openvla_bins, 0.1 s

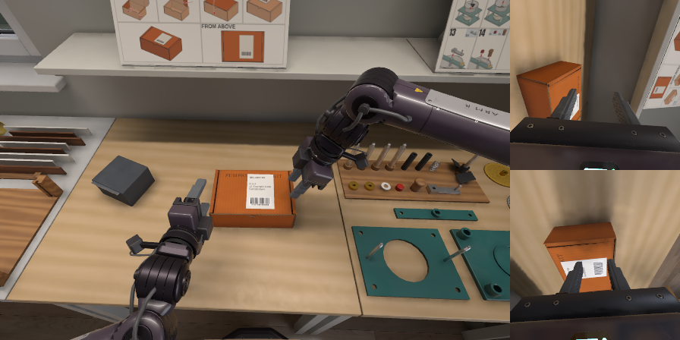R 99 39 611, -34 58 74, -1 78 -63, 40. L -120 60 559, 12 -55 83, 0 -84 -55, 60. Base. Head 0 51. Camera 649, 0 -63 -78

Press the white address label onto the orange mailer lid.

141 122 122 128 128 128 128 128 128 128 128 128 128 139 128 128 128 128 128
